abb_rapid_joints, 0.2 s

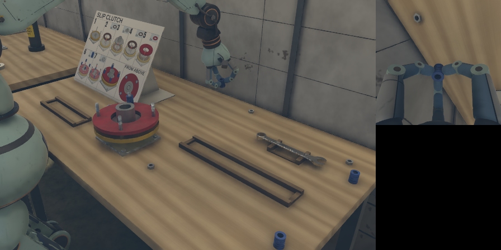R joints 13 49 72 3 34 -137, 664 -158 83, 29 -7 -95, -51 83 -22, 17, tips 0 -17 131, 15 8 132, -14 7 132. Torso joints 285. Base. Camera -210 -906 544, 60 64 -48, 72 -69 0
MoveAbsJ [13.0,49.5,71.5,2.6,34.4,-137.1], vmax, fine, tool0;
g_MoveTo 16.7;
Set_thumb [0.0,-16.9,131.3];
Set_index [15.0,7.7,132.2];
Set_middle [-13.6,7.3,131.8];
Set_torso [285.2];
Set_base [0.0,0.0,0.0];

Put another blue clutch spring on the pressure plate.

MoveAbsJ [14.3,38.0,91.4,4.8,20.1,-141.2], vmax, fine, tool0;
g_MoveTo 2.0;
Set_thumb [0.0,-12.1,128.7];
Set_index [6.6,3.1,127.1];
Set_middle [-6.0,3.4,127.5];
Set_base [-0.1,-0.1,0.0];
